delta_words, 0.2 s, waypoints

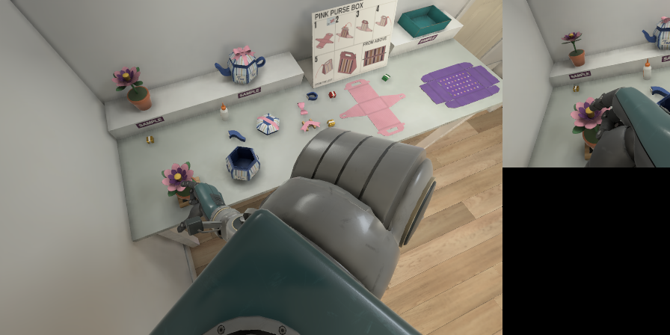R -178 558 152, -76 65 -4, -7 -2 100, 72, tips 16 -12 123, 15 105 124, 6 44 74, -10 40 66, -21 39 59. Base. Head -50 65. Camera 804, 0 91 42, 100 0 0

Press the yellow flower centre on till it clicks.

done
